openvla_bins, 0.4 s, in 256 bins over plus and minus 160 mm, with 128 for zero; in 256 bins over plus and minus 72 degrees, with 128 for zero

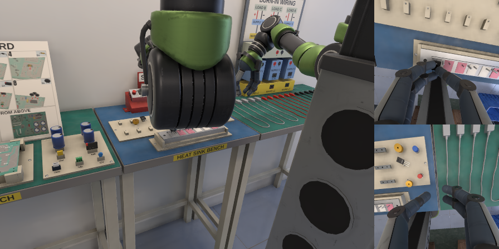R 215 -127 936, -11 85 51, 87 -16 46, 22, tips 0 -20 145, 12 19 147, -12 19 146. L -40 0 753, -7 90 43, 83 -19 52, 0, tips 0 7 145, 12 -10 147, -12 -5 145. Base. Camera 392, 7 -90 -43

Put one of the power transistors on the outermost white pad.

128 128 128 128 128 128 45 128 128 128 128 128 128 128 128 128 127 130 129 128 128 128 0 128 128 128 128 128 128 128 128 128 128 128 128
